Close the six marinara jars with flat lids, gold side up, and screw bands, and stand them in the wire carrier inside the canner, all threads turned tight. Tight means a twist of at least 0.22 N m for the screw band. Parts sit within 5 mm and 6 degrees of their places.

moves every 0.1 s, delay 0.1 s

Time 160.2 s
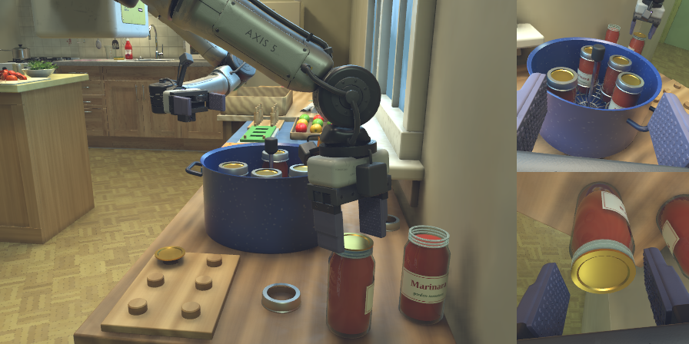C517 R528565386508599491583498556064e455477403 L469539514567500426426500433086e480526618

R499499501
R494492505
R486486509500500500506
R475488515501501501500
R468494521503503503500
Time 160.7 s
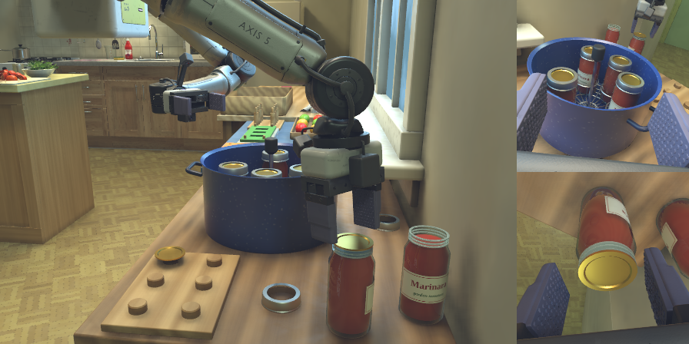C517 R524561389508599491583498556064e448473399 L469539514567500426426500433086e480526618

R469503522503504503500e479494491
R474512519503503502500e487497495
R480522514503503502500
R484532511503503503500
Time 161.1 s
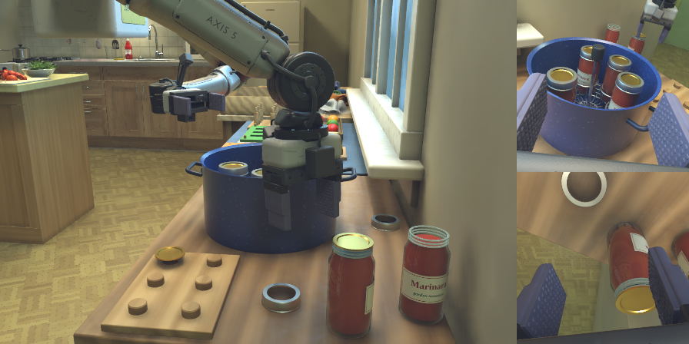C517 R511564398505600495585499552070e442472396 L469539514567500426426500433086e480526618

R488541509503504503500
R492544506503504502500
R496539503502503502500
R498529501501501501500
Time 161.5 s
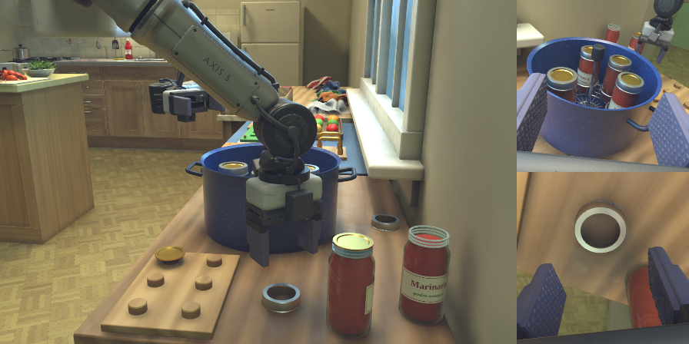C517 R506581401500600499588500547070e447480400 L469539514567500426426500433086e480526618

R500515500
R500504500
hold
hold
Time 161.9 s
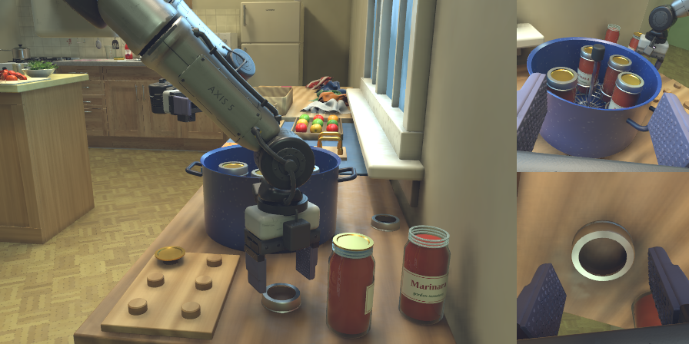C517 R506587401500600499588500547070e449483401 L469539514567500426426500433086e480526618

R500508500501500500500e505502503
R500516500
R500517501
R499514500
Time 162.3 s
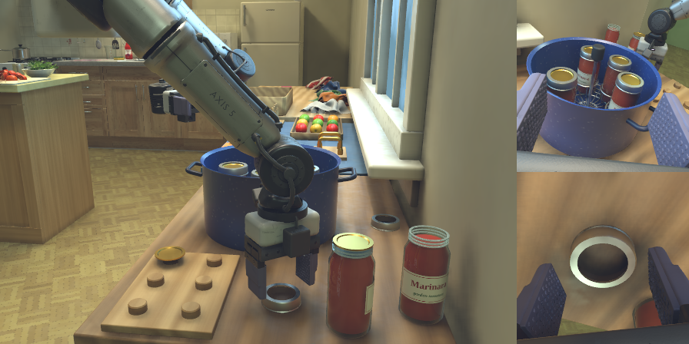C517 R506591401500600500588500547070e451485403 L469539514567500426426500433086e480526618

R500510500
R500506500500500500460
R501502500500500500460
R500501500500500500460
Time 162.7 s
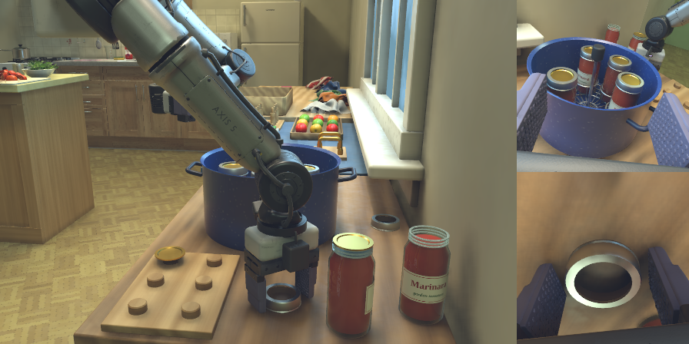C517 R506595402500600500588500547069e452488404 L469539514567500426426500433086e480526618

R500500500500500500460
R500500500500500500490
R500500500500500500490
R500498500500500500490
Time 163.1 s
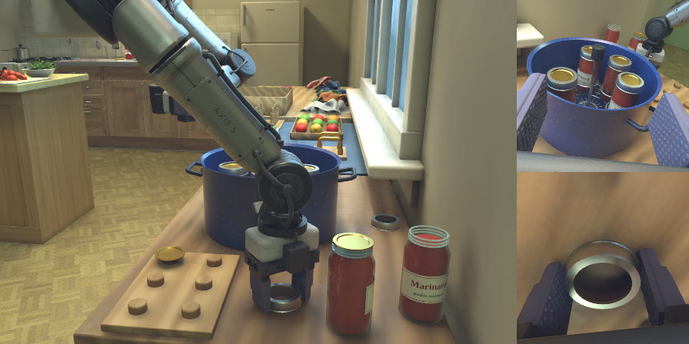C517 R506595402500600500588500547057e452488404 L469539514567500426426500433086e480526618

R500485500
R501470499
R503455497
R506446495e484471487
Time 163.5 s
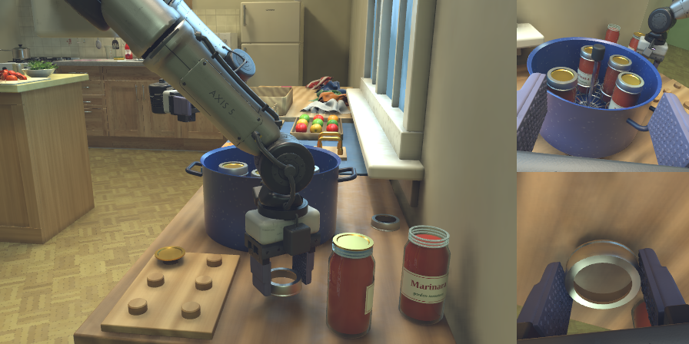C517 R507583401500600500588500547057e448481400 L469539514567500426426500433086e480526618

R509446493
R513451491
R518461488
R523470485
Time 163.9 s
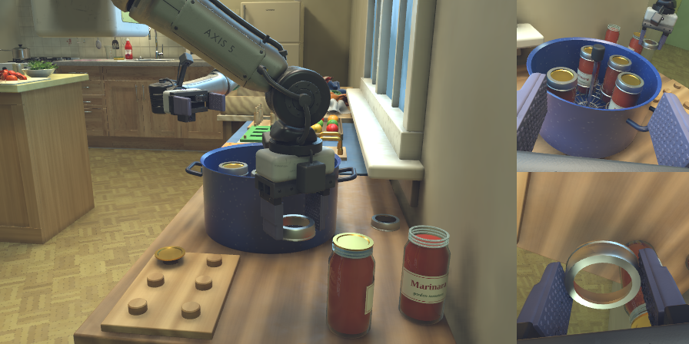C517 R512562397500600500588500547057e443472397 L469539514567500426426500433086e480526618

R527482482
R530491480
R529497480
R525499483
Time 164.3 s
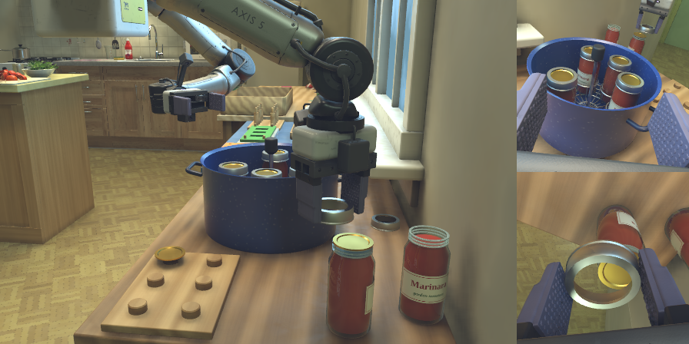C517 R525557389500600501588500547057e453474401 L469539514567500426426500433086e480526618

R515500490
hold
hold
hold
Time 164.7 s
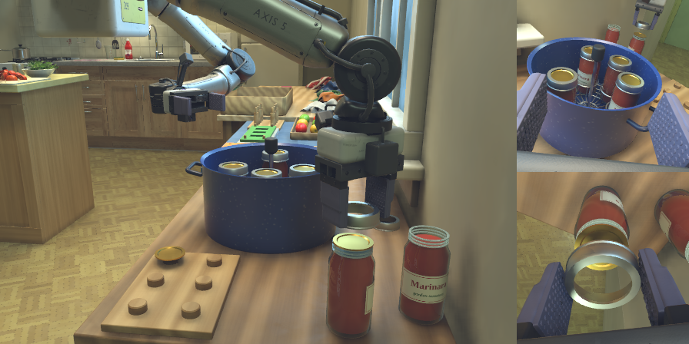C517 R528557386500600500588500547057e457475404 L469539514567500426426500433086e480526618

R500507501
R499514501
R499515502
R499512501e504503503
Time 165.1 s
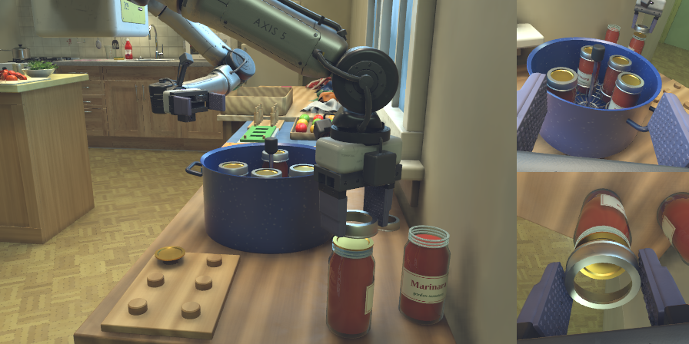C517 R528561387500600500588500547057e458477405 L469539514567500426426500433086e480526618

R500509500
R500507500
R500506500
R500504500
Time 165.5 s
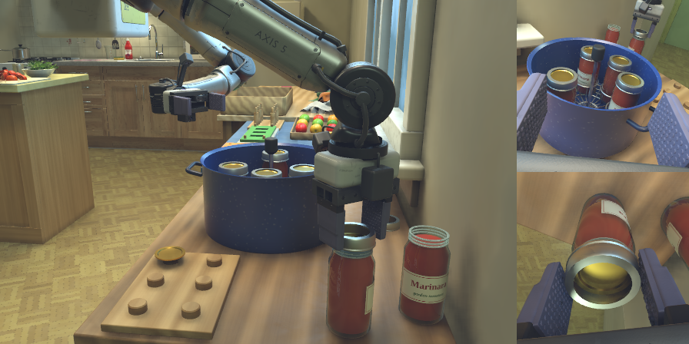C517 R528565387500600500588500547057e459479406 L469539514567500426426500433086e480526618

hold
hold
hold
R501502500
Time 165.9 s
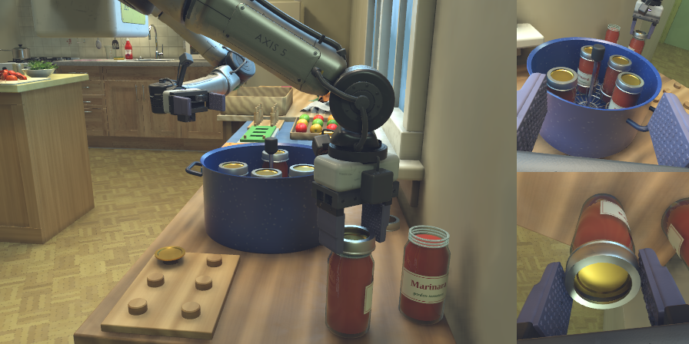C517 R528565387500600500588500547057e459479406 L469539514567500426426500433086e480526618

R501503500500503500500
R500502500500515500500
R500502500500529499500
R499503499499542500500
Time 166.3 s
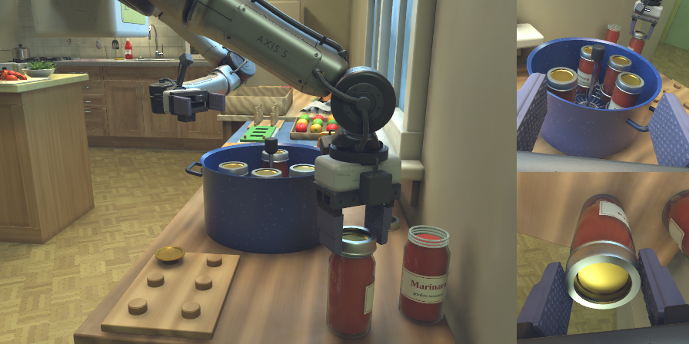C517 R528566387500600500596500526057e460479406 L469539514567500426426500433086e480526618

R499503500500550500500e503498501
R499503501500553500500
R499504501500554500500
R499504501500555500500
